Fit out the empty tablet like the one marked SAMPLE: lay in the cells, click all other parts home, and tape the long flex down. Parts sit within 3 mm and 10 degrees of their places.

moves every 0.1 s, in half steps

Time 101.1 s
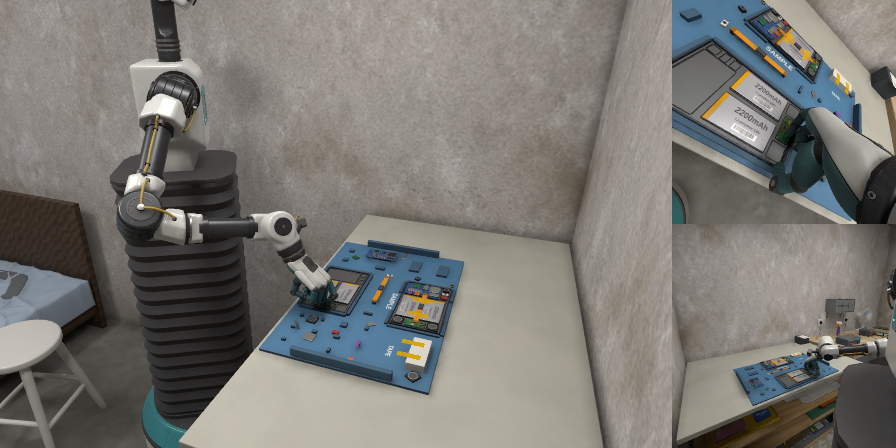C523 R484662504487599505593514465028t516517607i517576606m506543573r490540564l479539559e389598495

R496526498499502508500i499502501r500500502
R492534496501504510500
R490534497i499504504
R490530497i499505506
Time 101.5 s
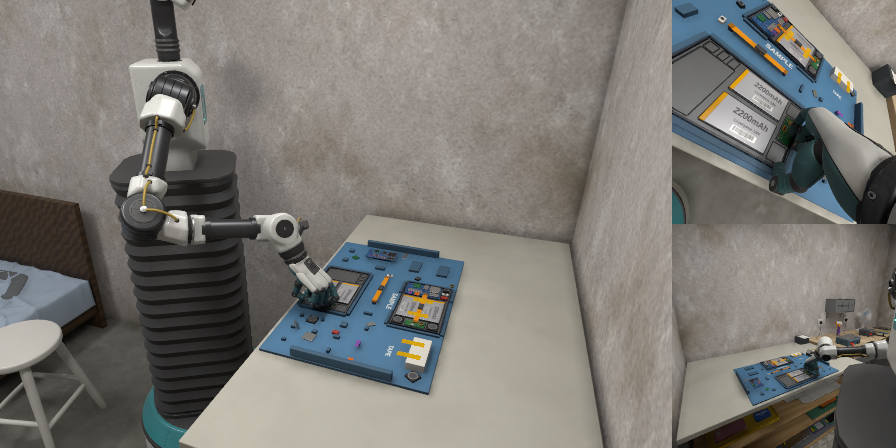C523 R485663503486599505592515464027t516517607i517574602m506543574r490540566l479539559e390600497

Ri498507508
hold
Ri498509509
R488520501501500508500t501512499i500493506
R492506503502498504500t500504499i499502505
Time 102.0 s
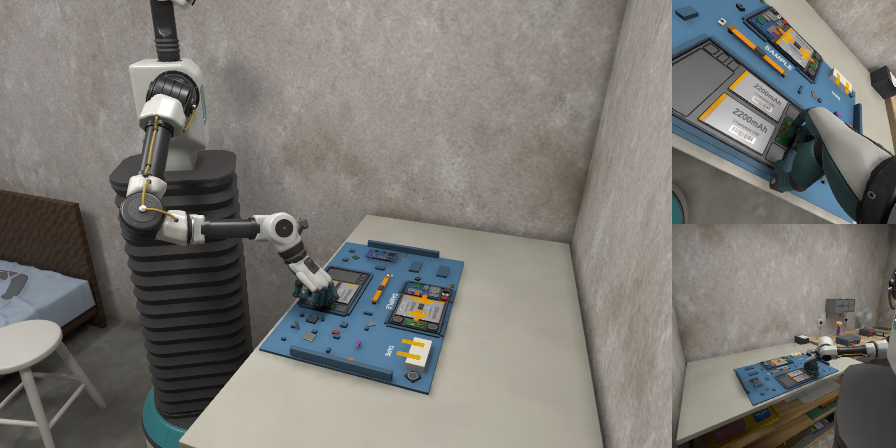C523 R485663503487599505592514464020t517523607i517572606m506543574r490540566l479539559e390600497

R494496506500498502500t500505498i500498502m500500498r500500498l500500498
R494490506t500504498i500495500m500500497r500500497
R496480506500500502500t501505498i501494498m500500497r500500497l501500497
R500466504t501506499i501494499m500500497r500500497
